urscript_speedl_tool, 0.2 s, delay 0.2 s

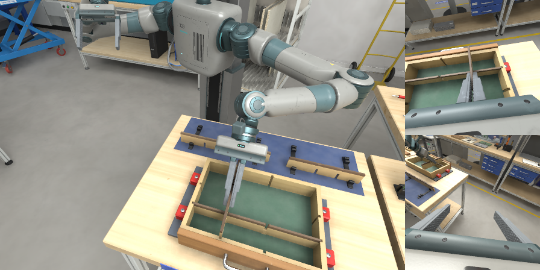R -395 345 866, 8 61 -79, -99 -2 -12, 128. L 80 531 314, -19 76 -62, -95 0 30, 5. Base. Camera 1495, 1 68 73, 100 -2 0

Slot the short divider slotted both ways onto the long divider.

speedl(in_tool([0.000, 0.000, 0.000, 0.00, 0.00, 0.00]), a=5) # right
rq_move(0) # right
speedl(in_tool([-0.031, 0.003, 0.040, 0.00, 0.00, 0.00]), a=5) # left
rq_move(254) # left
set_base([0.000, 0.000, 0.00])
